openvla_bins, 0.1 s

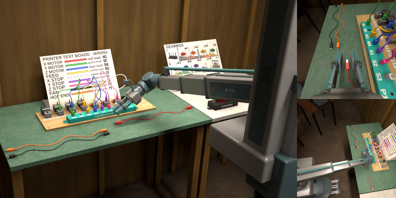R -157 57 1891, -73 66 -16, -49 -36 79, 23. Base. Camera 1691, 4 -92 -40

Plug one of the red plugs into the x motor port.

130 128 129 127 127 130 61 128 128 128
